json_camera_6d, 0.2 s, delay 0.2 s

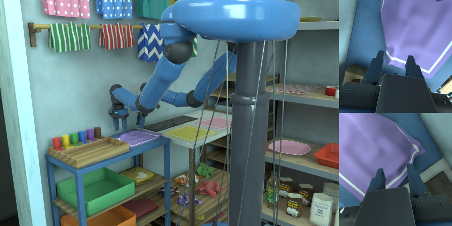R -178 71 1929, -20 95 24, -32 -29 90, 46. L -275 90 1824, 5 94 33, 87 12 -48, 46. Base. Camera 1323, -1 -97 -24
{"right": {"position": [-0.178, 0.071, 1.929], "rotation": [-0.926, -0.104, -0.362, -0.320, -0.292, 0.902], "gripper": 0.046}, "left": {"position": [-0.275, 0.090, 1.824], "rotation": [0.494, -0.309, 0.813, 0.868, 0.118, -0.482], "gripper": 0.046}, "base": [0.000, 0.000, 0.000]}

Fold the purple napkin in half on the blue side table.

{"right": {"position": [-0.170, 0.074, 1.919], "rotation": [-0.822, 0.012, -0.569, -0.556, -0.236, 0.797], "gripper": 0.046}, "left": {"position": [-0.270, 0.091, 1.823], "rotation": [0.636, -0.282, 0.718, 0.768, 0.147, -0.623], "gripper": 0.046}, "base": [0.000, 0.000, 0.000]}
